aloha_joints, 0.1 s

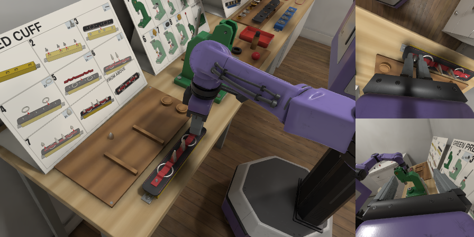R joints 126 39 35 88 61 -73 96, 563 -84 276, 2 100 -7, 98 -3 -22, 94. L joints 143 81 27 120 64 92 -167, 413 370 51, 0 0 -100, -9 100 0, 14. Torso joints 687. Camera 303 857 574, 23 -67 -71, -91 -41 10
[2.487, 1.406, 0.470, 2.089, 1.111, 1.604, -2.921, 0.15, 2.196, 0.680, 0.618, 1.534, 1.070, -1.272, 1.673, 1.00, 0.687]

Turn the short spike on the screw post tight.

[2.486, 1.406, 0.470, 2.088, 1.112, 1.603, -2.921, 0.31, 2.196, 0.680, 0.618, 1.534, 1.071, -1.272, 1.673, 1.00, 0.687]
